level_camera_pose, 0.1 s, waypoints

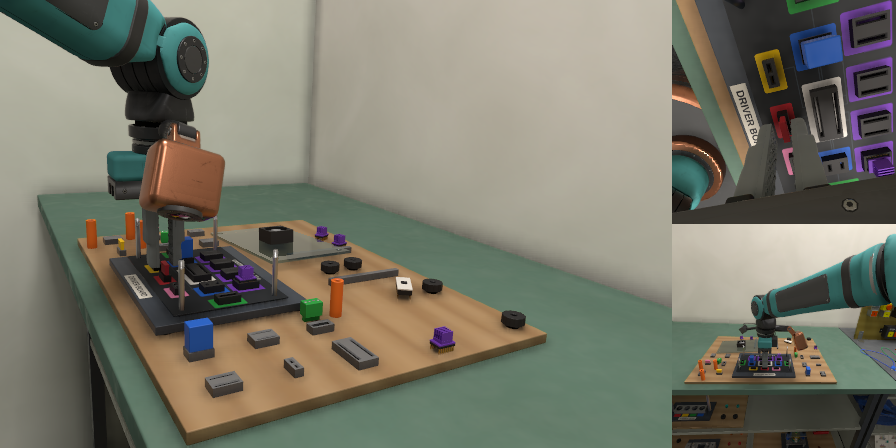R -193 198 628, 0 100 0, 86 0 52, 14. Camera 256, 1 23 97, 100 -5 0
R452550407500600500586500552014

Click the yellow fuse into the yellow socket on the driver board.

R447540414500600500585500553018
